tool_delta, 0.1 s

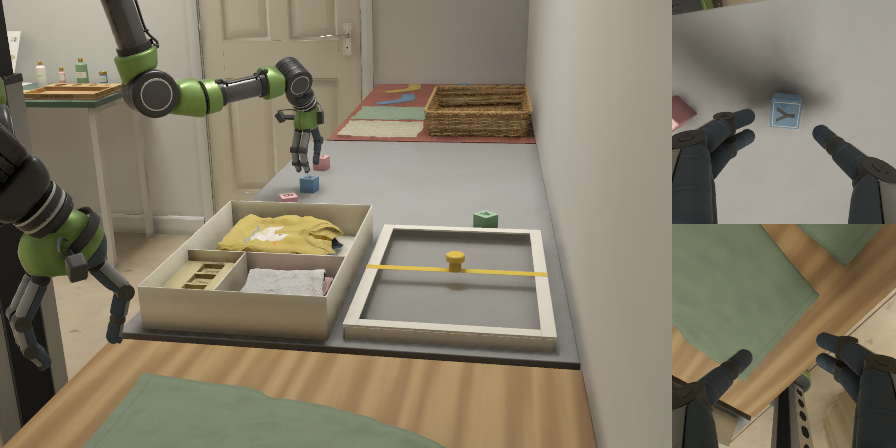R -301 396 785, 0 100 0, -83 0 -56, 65, tips 0 -41 145, 12 40 147, -12 40 147. L -81 484 1914, 0 100 0, 41 0 91, 58, tips 0 38 146, 12 -37 147, -12 -37 147. Base. Camera 560, -1 32 95, 100 3 0

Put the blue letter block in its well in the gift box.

R500500500500500500501t500500500i500500500m500500500 L500500503500500500499t500500500i500499500m500499500
